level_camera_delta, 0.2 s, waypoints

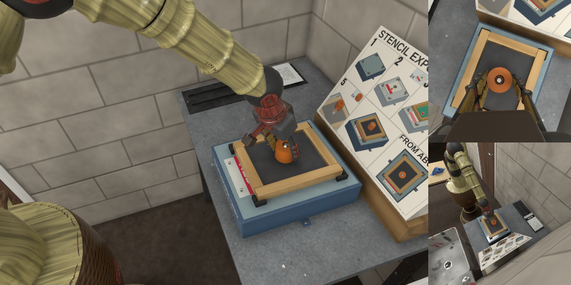R 136 645 564, 27 94 23, 64 0 -77, 54. Base. Camera 800, -6 73 68, 100 9 0

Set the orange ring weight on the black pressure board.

R500503499500500500490 B500500500
